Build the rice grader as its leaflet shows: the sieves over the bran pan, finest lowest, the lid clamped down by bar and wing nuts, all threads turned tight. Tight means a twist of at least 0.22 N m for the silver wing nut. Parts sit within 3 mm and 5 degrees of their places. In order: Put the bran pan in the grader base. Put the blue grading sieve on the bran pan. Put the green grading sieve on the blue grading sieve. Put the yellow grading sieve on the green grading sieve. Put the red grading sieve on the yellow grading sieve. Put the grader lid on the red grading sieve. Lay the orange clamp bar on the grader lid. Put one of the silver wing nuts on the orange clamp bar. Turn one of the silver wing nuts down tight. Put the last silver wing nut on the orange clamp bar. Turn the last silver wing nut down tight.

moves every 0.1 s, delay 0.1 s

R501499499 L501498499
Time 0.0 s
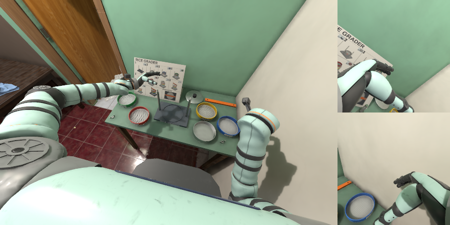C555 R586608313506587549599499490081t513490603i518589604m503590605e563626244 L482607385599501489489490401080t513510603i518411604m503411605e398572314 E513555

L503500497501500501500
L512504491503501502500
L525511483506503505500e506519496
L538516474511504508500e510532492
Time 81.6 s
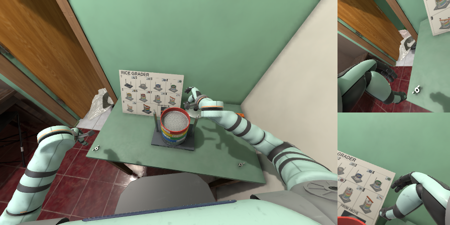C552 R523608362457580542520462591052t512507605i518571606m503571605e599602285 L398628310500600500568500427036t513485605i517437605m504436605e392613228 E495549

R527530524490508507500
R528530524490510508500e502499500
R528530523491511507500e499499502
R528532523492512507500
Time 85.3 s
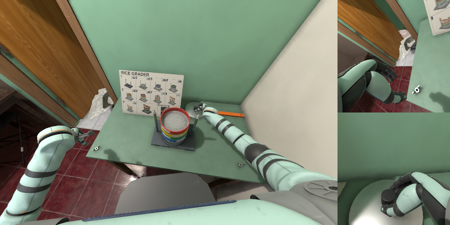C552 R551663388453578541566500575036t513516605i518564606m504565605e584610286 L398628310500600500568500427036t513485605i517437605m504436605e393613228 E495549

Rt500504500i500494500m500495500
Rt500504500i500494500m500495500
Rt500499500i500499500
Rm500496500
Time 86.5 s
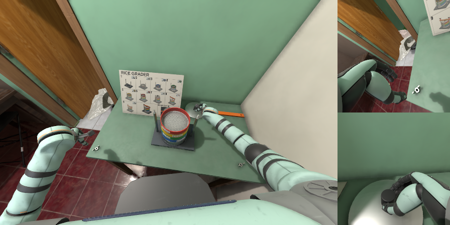C552 R551663388453578541566500575025t512519604i518557605m504556605e584610286 L398628310500600500568500427036t513485605i517437605m504436605e393613228 E495549

R500486499i500489497
R501478499e511494501
R501472499
R500475499t503517496i499488497m500495498
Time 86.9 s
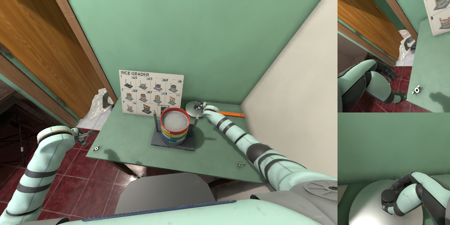C552 R551658388453578541566500575025t512519604i518557605m504556605e587609286 L398628310500600500568500427036t513485605i517437605m504436605e392613227 E495549

R500482499t503519495i499486496m500494498
R500489500t503521494i499485496
hold
R500498499
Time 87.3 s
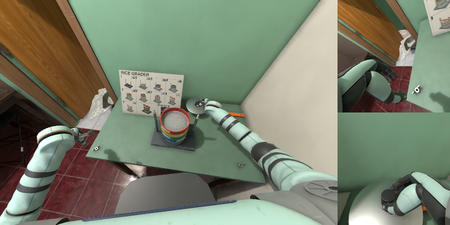C552 R551650388453578541566500575025t512519604i518557605m504556605e589607286 L398628310500600500568500427036t513485605i517437605m504436605e392613227 E495549

Ri499485495
hold
hold
R499490497
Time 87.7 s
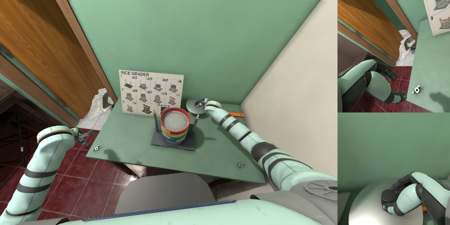C552 R551650388453578541566500575025t512519604i517557605m503555605e589607286 L398628310500600500568500427036t513485605i517437605m504436605e392613227 E495549

R498481495500499500500
R495472491500498500500
R492464487500498500500
R489458484500497500500e512493498
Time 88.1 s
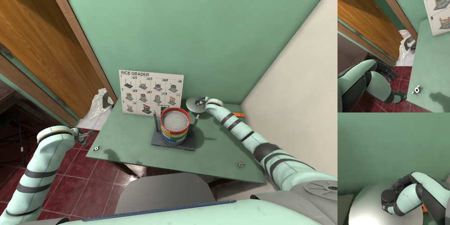C552 R550641385452578540564500576025t512519604i517557605m503555605e593606284 L398628310500600500568500427036t513485605i517437605m504436605e392613227 E495549

R486455481500496500500e512492500
R484455480500496501500e508493501
R481457479500496500500e504495503
R475460478500495500500
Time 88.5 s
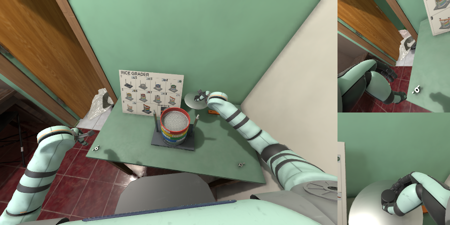C552 R544625379450578538561500579025t512519604i517557605m503555605e596604284 L398628310500600500568500427036t513485605i517437605m504436605e392613227 E495549

R470465477500495500500
R465473475500495501500
R462482472500495501500
R463489467500495500500e483509502
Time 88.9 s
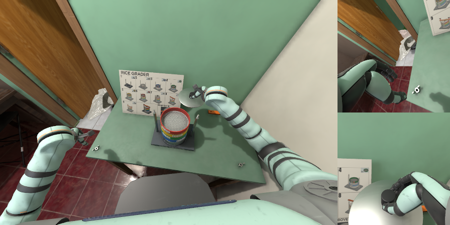C552 R531611368448578535556500583025t512519604i517557605m503555605e593605287 L398628310500600500568500427036t513485605i517437605m504436605e392613227 E495549

R465492463500494500500e484510499
R470493459499495500500e484513494
R475494456499495500500e485514490
R480498458500496501500e488514487
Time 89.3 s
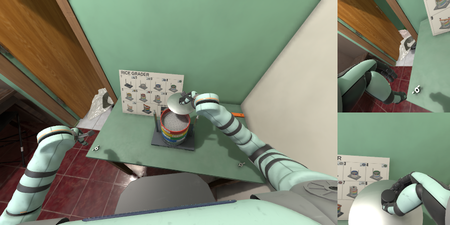C552 R517607353445578531549500587025t512519604i517557605m503555605e586610286 L399628310500600500568500427036t513485605i517437605m504436605e393613227 E495549

R485504463500497501500e491513486
R491510476e498509488
R496513489
R499508496499499500500
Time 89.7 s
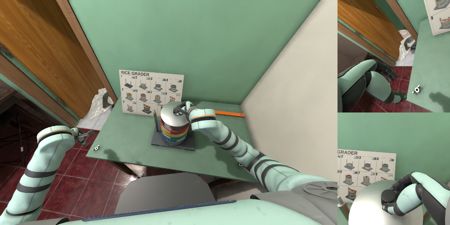C552 R510609338443577529546500589025t512519604i517557605m503555605e582615280 L399628310500600500568500427036t513485605i517437605m504436605e393613228 E495549

hold
hold
hold
R501501499
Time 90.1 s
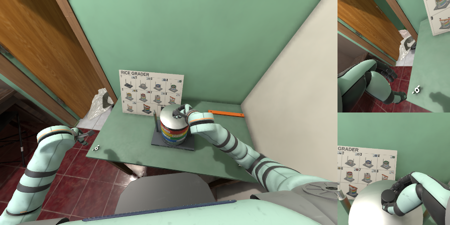C552 R509611337443577528545501589025t512519604i517557605m503555605e583615279 L398628310500600500568500427036t513485605i517437605m504436605e393613228 E495549

R501503499
R501504499500500499500
R500506498499500499500
R500508498
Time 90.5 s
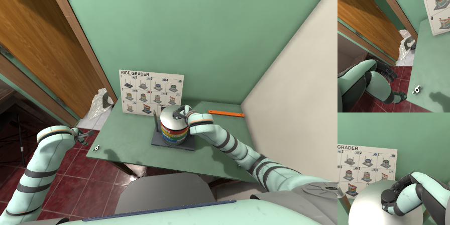C552 R509613337444578528545500589025t512519604i517557605m503555605e584615278 L398628310500600500568500427036t513485605i517437605m504436605e393613228 E495549

R501509499
R501508499
R501507499t502516496i500489497m500496498
Rt501506499i500496499m500499499
